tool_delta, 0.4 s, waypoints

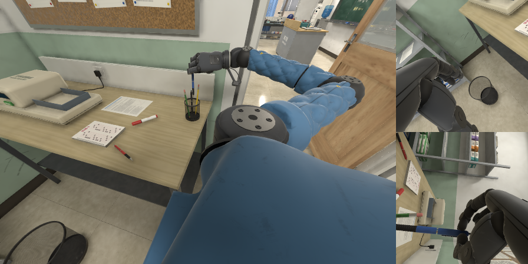R -28 195 594, -68 43 59, -73 -33 -61, 0, tips 17 34 108, 25 54 109, 6 45 64, -14 43 57. L -363 205 67, 0 100 0, 96 0 -28, 96, tips 17 13 122, 29 -106 123, 6 -107 125, -18 -107 121. Camera 444, 0 68 73, 100 0 0

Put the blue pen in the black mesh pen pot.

R541481522507508501500t501503499i500496498m500499501r500500500 L500500500500500500500
